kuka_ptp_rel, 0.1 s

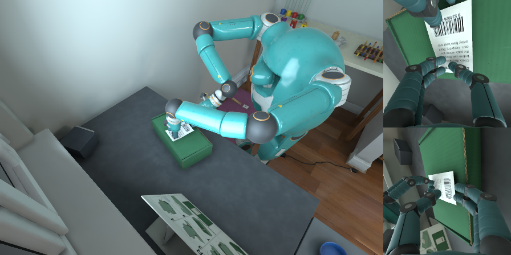R joints 104 26 -97 110 42 -84 -72, 485 41 111, 71 1 -70, -69 -16 -70, 24, tips 0 -20 146, 12 22 146, -12 20 147. L joints 95 43 -85 72 108 -61 -42, 575 62 97, 4 -35 -94, -8 93 -35, 4, tips 0 11 145, 12 -10 146, -12 -10 146. Torso joints 469. Base. Camera 632 664 838, -15 -62 -77, -97 23 1

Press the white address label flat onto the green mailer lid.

R: PTP_REL {A1 -0.03, A2 0.12, A3 -0.01, A4 0.60, A5 -0.07, A6 -0.36, A7 0.33}
R: GRIP(21.9)
L: GRIP(18.0)
